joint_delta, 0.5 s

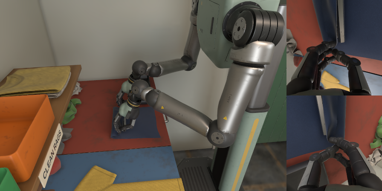R joints 1 15 -33 113 21 -85 15, 502 -128 846, 43 -1 -90, 90 -1 43, 0, tips 0 4 139, 23 -4 142, 0 17 150, -23 -7 140. L joints 8 14 -39 108 0 -86 29, 509 67 842, 42 0 -91, -89 22 -41, 0, tips 0 3 143, 23 -5 145, 0 -13 148, -23 0 143. Torso joints 812. Base. Camera 444 830 1511, -5 -84 -54, -100 7 -3

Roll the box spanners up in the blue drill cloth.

R477519484509509520512500t500514490i500496498m500472489r500500500 L489526470513513511522501t500490495i500506498m500513495r500501500 B500500500
